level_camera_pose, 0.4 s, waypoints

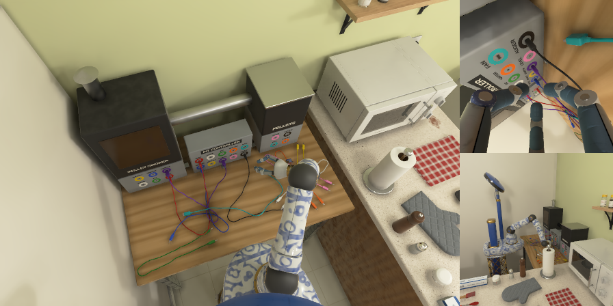R 122 1227 621, -85 39 35, -14 48 -87, 24, tips 0 -20 147, 17 10 147, -17 10 146. Base. Camera 1335, -1 87 49, 100 1 0
R530807405415539535486548413024t500500500i500500500m500500500 B500500500

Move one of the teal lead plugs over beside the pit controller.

R539809402425556535518568429024
